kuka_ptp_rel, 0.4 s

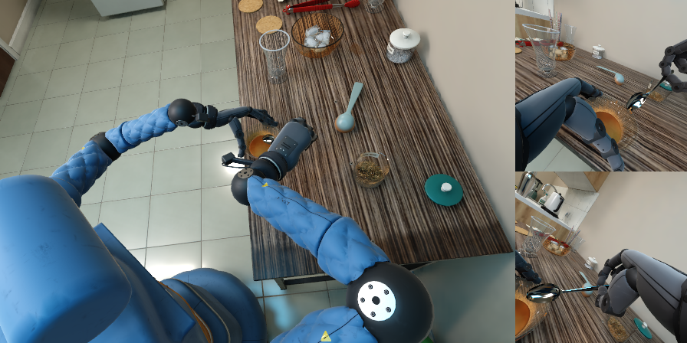R joints 136 22 -116 118 33 -79 116, 658 -47 139, 57 6 -82, 82 -4 57, 0, tips 16 37 107, 24 50 109, 6 44 69, -13 41 61. L joints 64 40 -42 111 56 -54 70, 640 82 49, 1 -77 -64, -100 0 -1, 96, tips 18 28 112, 29 -105 124, 6 -105 125, -17 -101 121. Torso joints 130. Camera 345 -272 741, 27 37 -89, 64 -76 -13

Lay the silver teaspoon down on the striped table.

R: PTP_REL {A1 1.40, A2 2.86, A3 3.77, A4 -1.89, A5 17.90, A6 -0.97, A7 -2.09}
L: PTP_REL {A1 0.04, A2 -0.01, A3 0.01, A4 0.04, A5 -0.01, A6 -0.05, A7 0.03}
